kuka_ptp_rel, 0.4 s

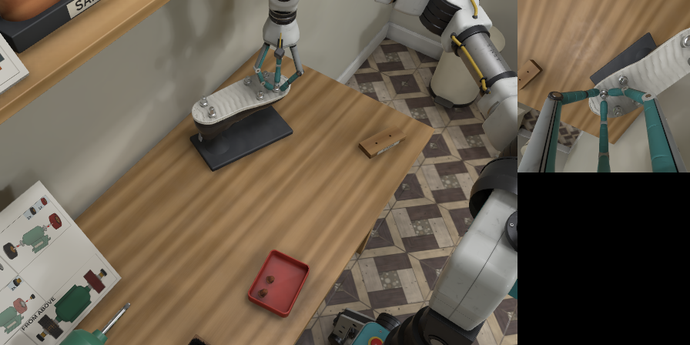R joints 102 41 -88 74 -87 98 -151, 630 -216 186, 0 -1 -100, 100 8 0, 20, tips 0 -16 199, 14 9 199, -14 8 199. Torso joints 297. Base. Camera 113 537 1071, 35 -47 -81, -78 -63 3

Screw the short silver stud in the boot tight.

GRIP(7.3)
SET_thumb({thumb_x 0.0, thumb_y 8.8, thumb_z 0.0})
SET_index({index_x -4.8, index_y -3.2, index_z 0.1})
SET_middle({middle_x 7.5, middle_y -4.0, middle_z 0.0})
